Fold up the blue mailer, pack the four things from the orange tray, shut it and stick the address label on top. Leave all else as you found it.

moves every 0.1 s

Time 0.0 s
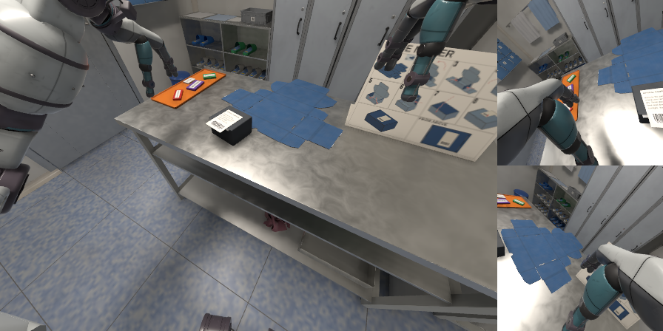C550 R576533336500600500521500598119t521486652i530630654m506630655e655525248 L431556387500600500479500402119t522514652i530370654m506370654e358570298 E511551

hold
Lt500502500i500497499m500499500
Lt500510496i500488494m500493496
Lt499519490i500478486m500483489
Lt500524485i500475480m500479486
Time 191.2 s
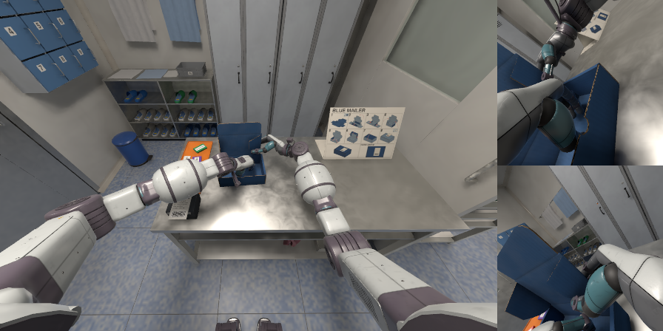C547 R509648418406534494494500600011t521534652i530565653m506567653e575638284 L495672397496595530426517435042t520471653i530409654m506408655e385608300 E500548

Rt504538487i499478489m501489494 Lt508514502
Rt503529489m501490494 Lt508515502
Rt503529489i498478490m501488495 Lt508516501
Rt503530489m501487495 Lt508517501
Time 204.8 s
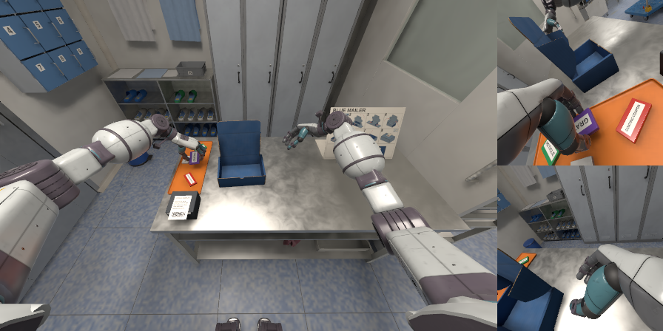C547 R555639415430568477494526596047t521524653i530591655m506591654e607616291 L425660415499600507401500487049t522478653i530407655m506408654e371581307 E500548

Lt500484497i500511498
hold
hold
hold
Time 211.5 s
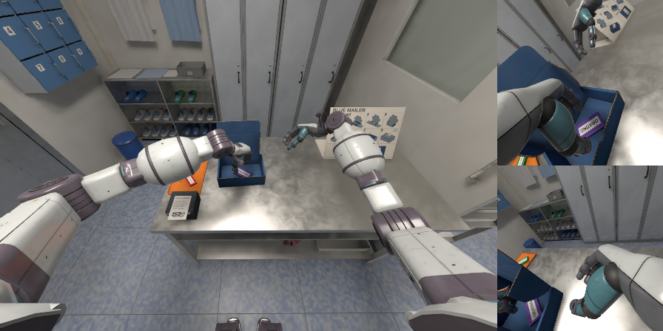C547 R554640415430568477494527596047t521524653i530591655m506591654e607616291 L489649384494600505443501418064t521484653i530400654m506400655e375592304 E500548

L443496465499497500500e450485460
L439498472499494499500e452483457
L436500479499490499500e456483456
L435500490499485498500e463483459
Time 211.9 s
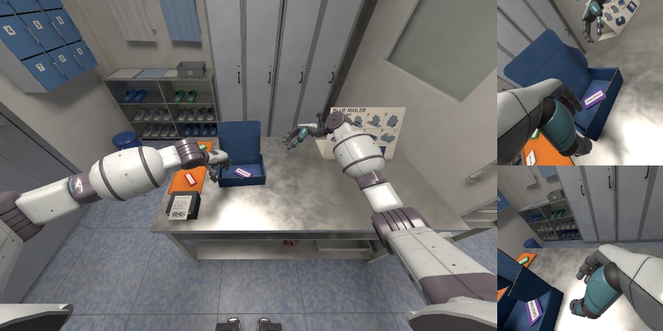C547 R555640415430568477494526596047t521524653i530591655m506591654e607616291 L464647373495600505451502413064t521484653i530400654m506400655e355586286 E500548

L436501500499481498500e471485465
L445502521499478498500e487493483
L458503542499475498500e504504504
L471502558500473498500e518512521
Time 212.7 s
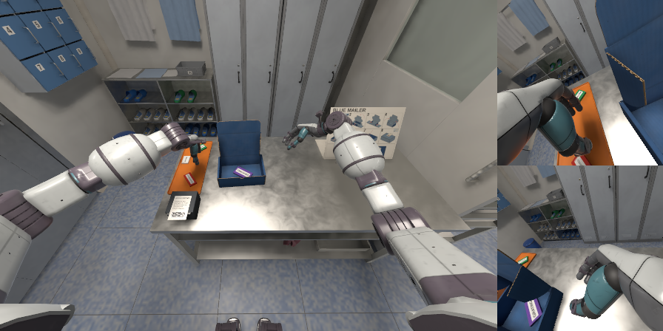C547 R554640415431568477494526596047t521524653i530591655m506591654e607616291 L433649408503600501519501402064t521484653i530400654m506400655e361589292 E500548

L484503565501475499500e544509540
L485509564501476499500e547507541
L486514563502478499500e551505540
L488522558502482500500e552503537
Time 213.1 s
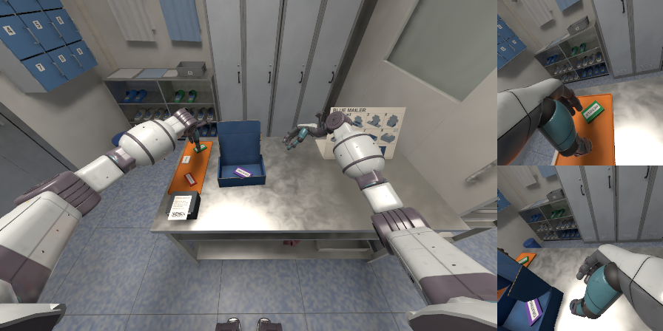C547 R554640415431568477494527596047t521524653i530591655m506591654e607616291 L426652435506600502552499414064t521484653i530400654m506400655e381592309 E500548

L489527552502486500500e554501534
L492524537502491501500
L497510518502496501500
hold
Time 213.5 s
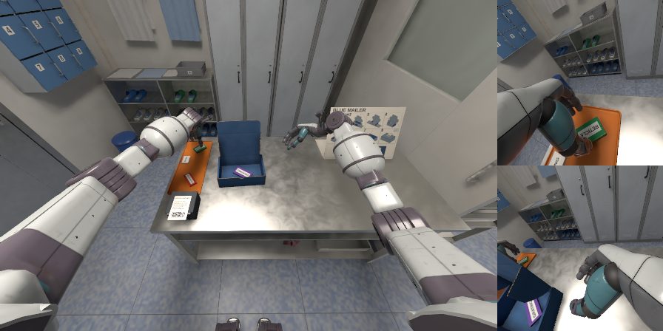C547 R554640415431568477494526596047t521524653i530591655m506591654e607616291 L423660451506600503563499423064t521484653i530400654m506400655e398591319 E500548

hold
L501501500
L501501501
L501508501500499501500t500502500i500498500m500498500
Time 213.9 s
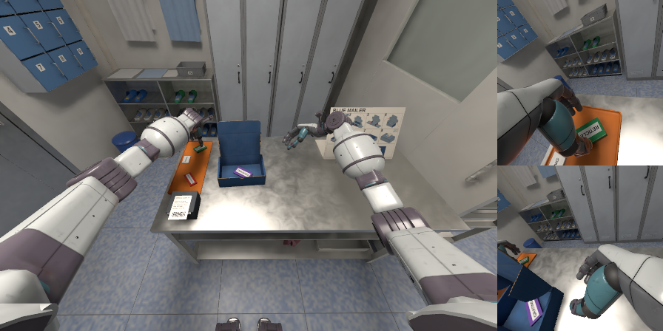C547 R555640415431568477494526596047t521524653i530591655m506591654e607616291 L423660452506600505563500423064t521484653i530400654m506400655e399592319 E500548

L500519500500498500500
L499526499500498500500
L498525499500498500500
L499520500500498500500
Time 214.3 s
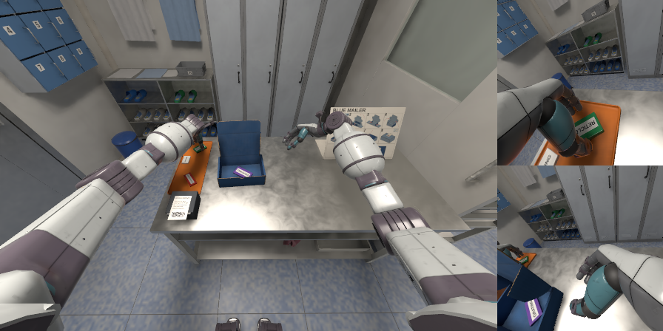C547 R554640415431568477494526596047t521524653i530591655m506591654e607616291 L423670451506600504566500425067t521486653i530398654m506398655e403595319 E500548

L500516500
L500510499
hold
L500506499500500500500
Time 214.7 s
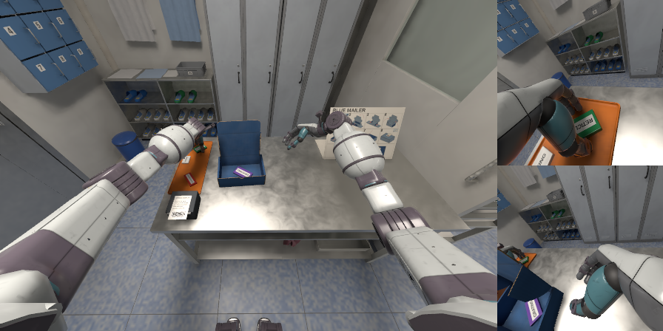C547 R555640415430568477494526596047t521524653i530591655m506591654e607616292 L422673452505600505566501425067t521486653i530398654m506398654e405596320 E500548

hold
hold
L500504499t501496500i500504500m500503501
Lt501492500i500507500m500506501
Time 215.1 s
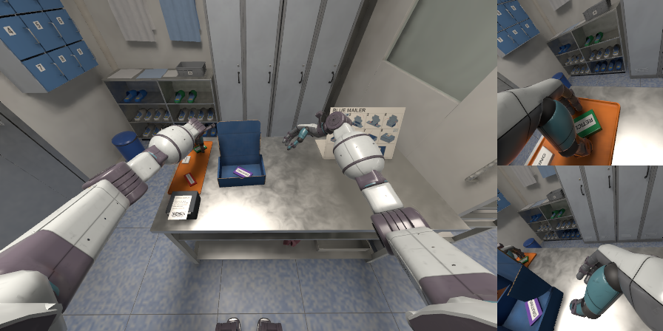C547 R554640415430568477494526596047t521524653i530591655m506591654e607616291 L422673452504600506566501425065t521485653i530400654m506398654e405596319 E500548

L500503500t500489500i500510500m500510501
Lt500489500i500511500m500512500
Lt500490500i500511500m500512500
Lt500499500i500499500m500511500
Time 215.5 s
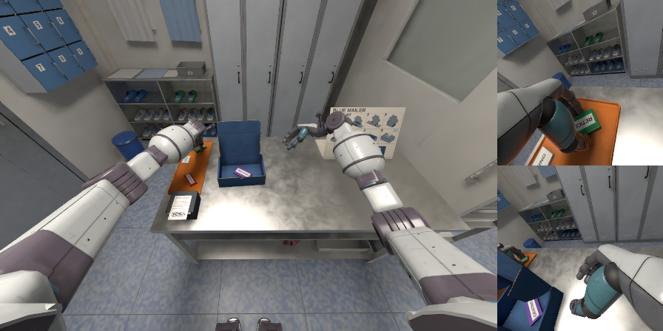C547 R554640415430568477494526596047t521524653i530591655m506591654e607616291 L423673452504600505566501425046t521476654i530410655m506409655e405596319 E500548

Lt500499499i500501499m500499500
Lt501491498i500505499m500500499
Lt501484497i500510499m500502499
Lt501483497i500510498
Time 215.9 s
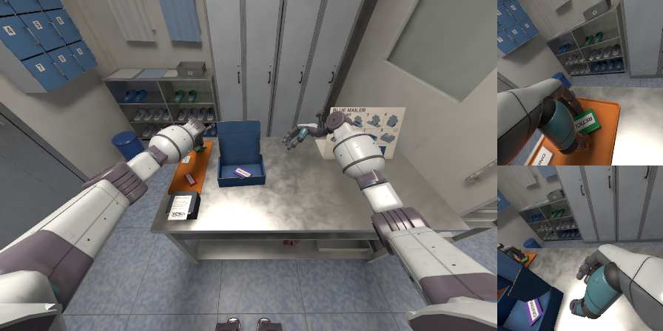C547 R554640415430568477494526596047t521524653i530591655m506591654e607616291 L423673452505600505566501425045t521475653i530410655m506409654e405596319 E500548

Lt501483497i499511498m500505499
hold
L500499499
L500495499i500511498
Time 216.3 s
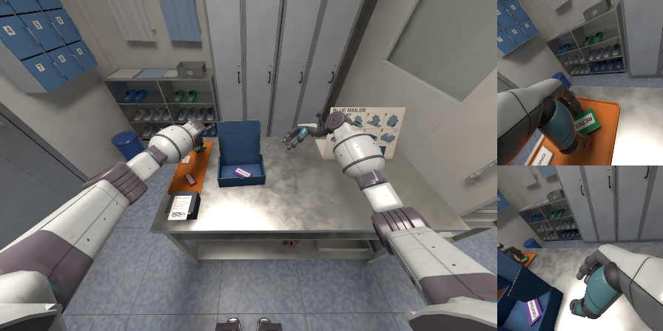C547 R555640415430568477494526596047t521524653i530591655m506591654e607616291 L423672451505600505566501425045t521475653i530410654m505409654e404596319 E500548

L500487500
L500480500e491491501
L500473500e489488501
L500471500
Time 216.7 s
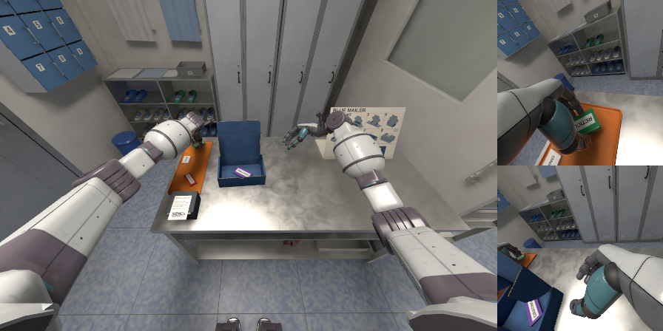C547 R555639415431568477494526596047t521524653i530591655m506591654e607616291 L423663452505600506566501425045t521475653i530410654m505409654e401593319 E500548

L500480500
hold
hold
hold
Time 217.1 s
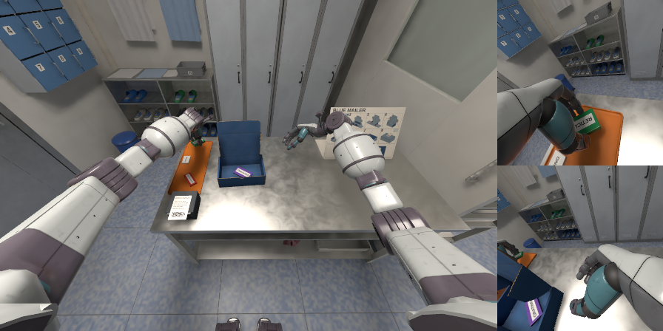C547 R554640415430568477494526596047t521524653i530591655m506591654e607616291 L423660451505600505566500425045t521475653i530410654m505409654e399592319 E500548

hold
hold
L500500499
hold
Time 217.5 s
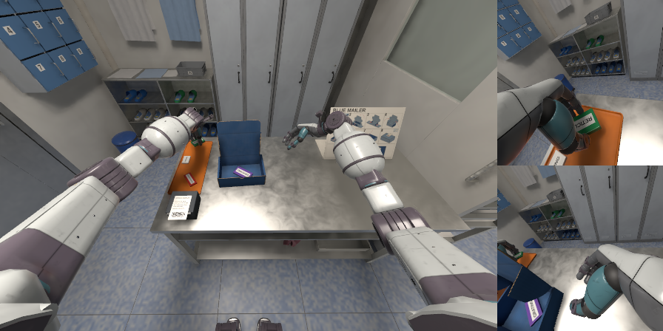C547 R555640415431568477494526596047t521524653i530591655m506591654e607616291 L423660451505600505566500425045t521475653i530410654m505409654e399592319 E500548

hold
hold
L505486482500508500500
L510471464500516500500
L511469450500521500500e440497463
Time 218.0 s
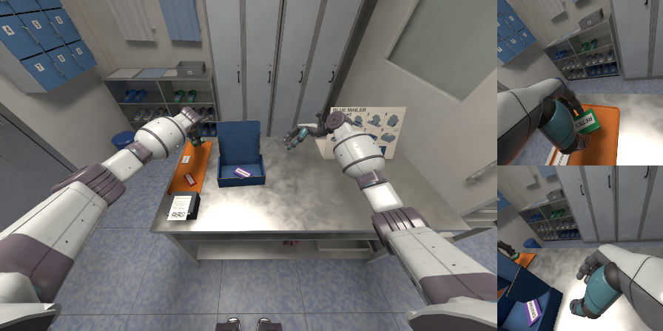C547 R554640415430568477494527596047t521524653i530591655m506591654e607616290 L424654444505600505558501418045t521475653i530410654m505409654e388592313 E500548

L514479441500524499500e443495459
L516491435499525499500e446496456
L517496434499524499500e452494457
L518501433498524499500e458492458
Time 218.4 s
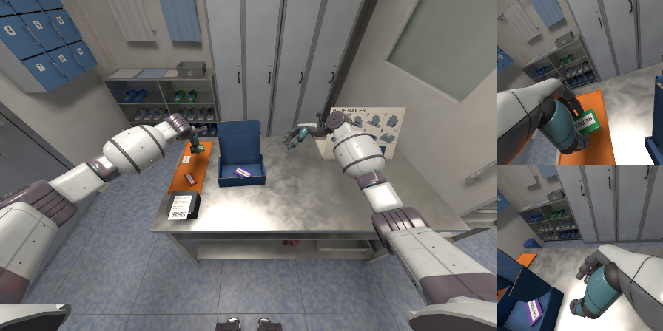C547 R555640415430568477494526596047t521524653i530591655m506591654e607616291 L431648418505600504526502404045t521475653i530410654m505409654e366590296 E500548

L518500433498524499500e462489460
L517499433498524499500e465486462
L517502432498525499500e468485463
L524500438499526499500e475486471
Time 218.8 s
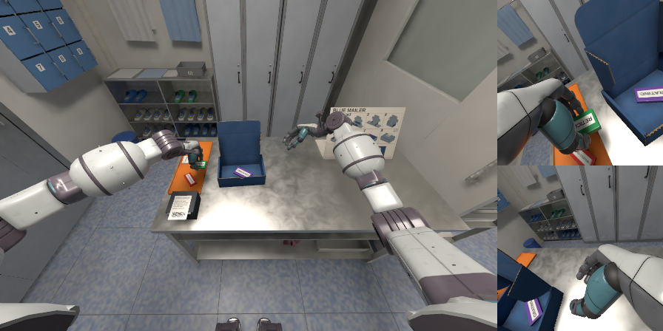C547 R555640415430568477494527596047t521524653i530591655m506591654e607616291 L438649389506600501491501400045t521475653i530410654m505409654e351585280 E500548

L534499444499526499500e485489482
L548502462498525499500e501499502
L560501485498522499500e518510523
L568501505498518499500e532517539
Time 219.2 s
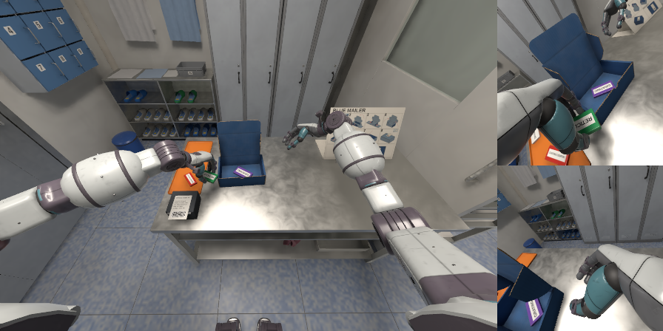C547 R555639416431568477494526596047t521524653i530591655m506591654e608616292 L457649372506600499457501410045t521475653i530410654m505409654e350585280 E500548

L568502517498515499500e540518545
L563501528499510499500e545516546
L557501537500505500500e549514545
L546510538e547514537
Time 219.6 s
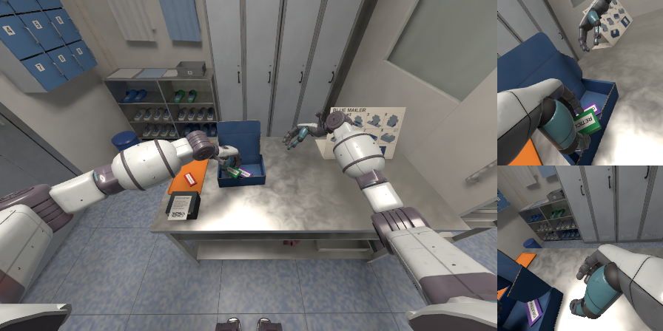C547 R555640415431568477494526596047t521524653i530591655m506591654e607616291 L484649382505600496443499418045t521475653i530410654m505409654e370592299 E500548

L534521536e540514526
L519534525e528516512
L506542513e516518501
L499540504e508517494
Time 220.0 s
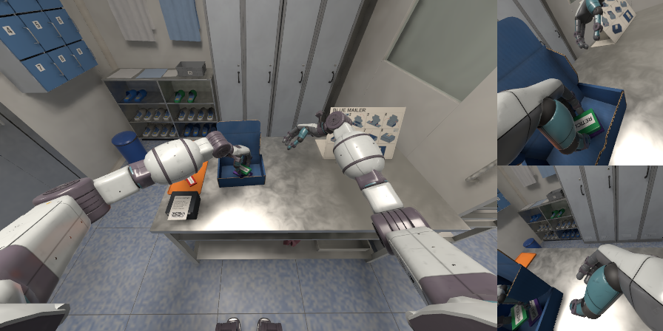C547 R554640415431568477494527596047t521524653i530591655m506591654e607616291 L494662393505600495443499418045t521475653i530410654m505409654e383598306 E500548

L498530500e504513493
L498517500
hold
hold
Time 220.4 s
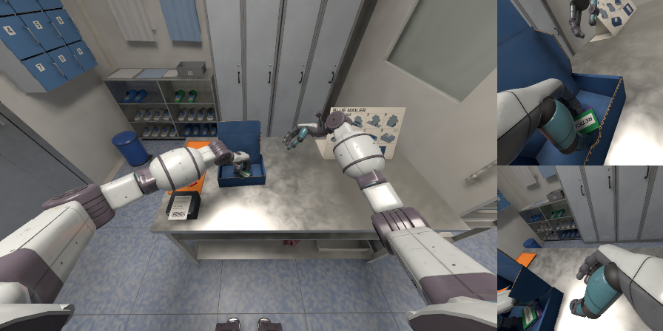C547 R555640415431568477494526596047t521524653i530591655m506591654e607616291 L494671393505600496443500418045t521475653i530410654m505409654e385602304 E500548

hold
hold
hold
Lt501489499i500508499m500503500
Lt500497500i500502500m500501500
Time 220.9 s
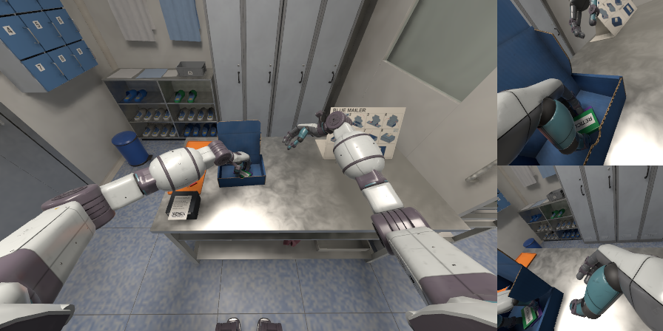C547 R555640415431568477494526596047t521524653i530591655m506591654e607616291 L493671393505600496443500418045t521475653i530410654m505409654e385602304 E500548

Lt500501500i500499500m500499500
hold
Li500499500m500499500
Lt500501500i500499500m500499500
Lt500503500i500497500m500497500
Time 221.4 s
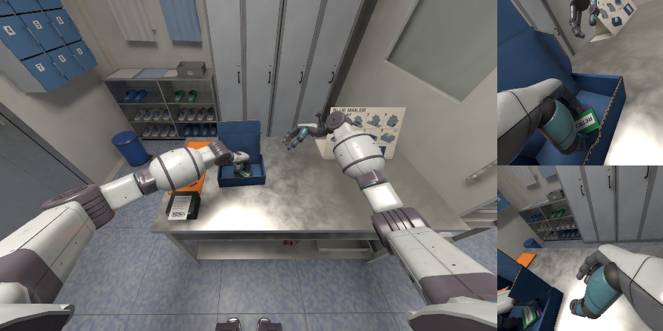C547 R555640415431568477494526596047t521524653i530591655m506591654e607616291 L493671393505600496443500418049t521477653i530408655m505408654e385602304 E500548

Lt500507500i500492500m500493500
Lt500510500i500490500m500490500
Lt500509500i500490500m500491500
hold
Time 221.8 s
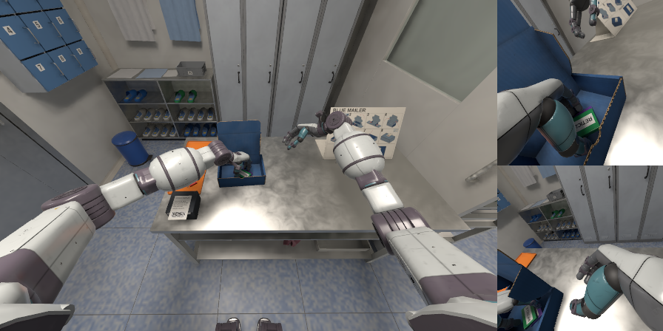C547 R555640415431568477494526596047t521524653i530591655m506591654e607616291 L493671393505600496443500418068t521487653i530398655m505398654e385602304 E500548

hold
hold
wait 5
L500495500
L500476500
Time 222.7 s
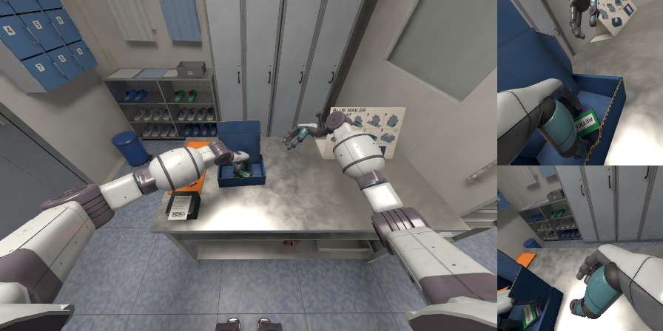C547 R555640415430568477494526596047t521524653i530591655m506591654e607616291 L493669393505600496443500418073t521489653i530395655m505396654e385602304 E500548

L499455497
L495448484e480479499
L487455469e471480490
L468473462e459483475
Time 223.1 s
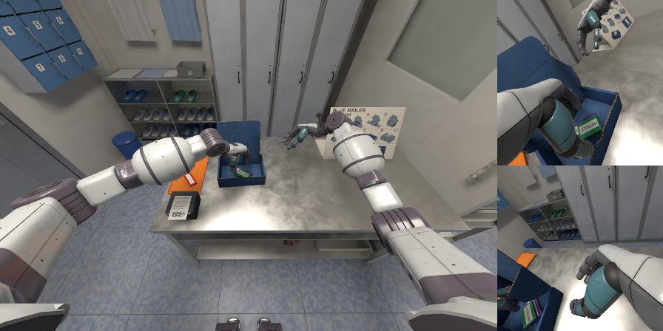C547 R554640415430568477494527596047t521524653i530591655m506591654e607616291 L489649385505600497443501418073t521489653i530395655m505396654e376594303 E500548

L450488462e451484463
L439497467499498500500e450482456
L435499475499496500500e453479455
L432500483499494500500e458476457
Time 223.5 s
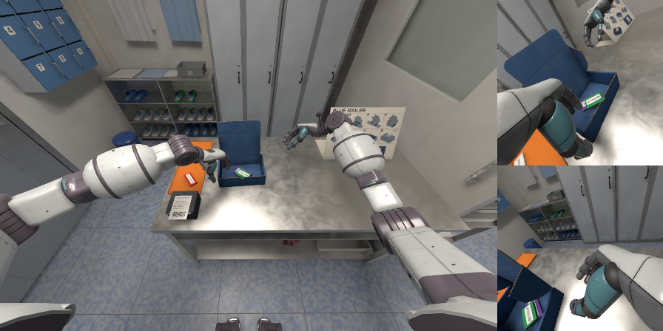C547 R555639416430568477494526596047t521524653i530591655m506591654e608616291 L464647373505600498447501415073t521489653i530395655m505396654e356587286 E500548

L432502492499492501500e464477461
L435502510499489501500e476481473
L441501528500487502500e488487487
L449503543500486502500
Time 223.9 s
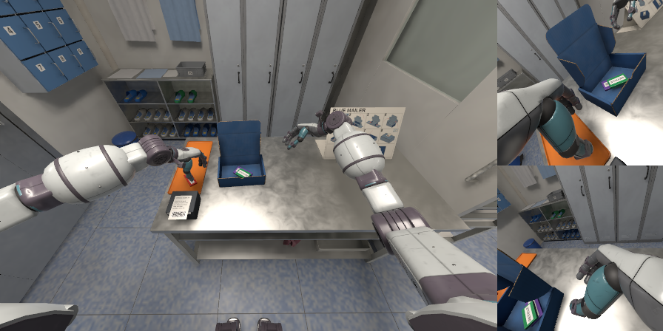C547 R555639416431568477494526596047t521524653i530591655m506591654e608616292 L437648380504600498462500408073t521489653i530395655m505396654e345579275 E500548

L457504553500486502500
L461503558500485502500
L462503558501485503500
L463508557501485503500e519507527
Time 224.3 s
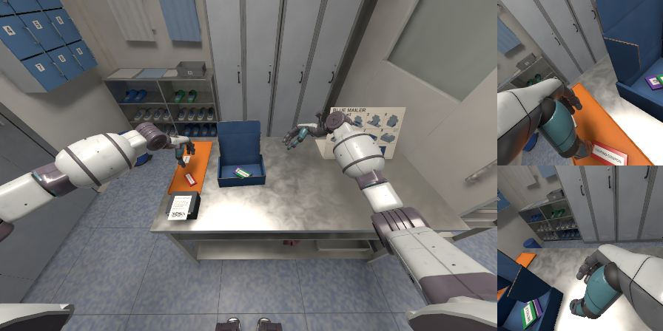C547 R555640415431568477494526596047t521524653i530591655m506591654e607616291 L420649404503600498482499402073t521489653i530395655m505396654e350581282 E500548

L464514556502486503500e522508528
L466526553502489502500e526512527
L472532545502492502500
L484523526
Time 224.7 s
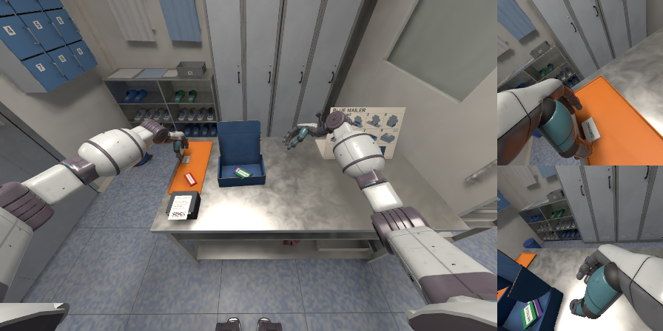C547 R555640415431568477494526596047t521524653i530591655m506591654e607616291 L407660425501600499497499400073t521489653i530395655m505396654e360585293 E500548

L495509508
hold
hold
L501502499
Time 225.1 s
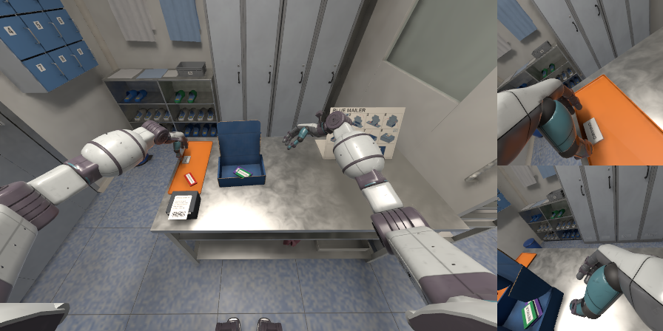C547 R555640416431568477494526596047t521524653i530591655m506591654e607616292 L406660426500600501497501400073t521489653i530395655m505396654e362586295 E500548

hold
L501502502
hold
L501501500
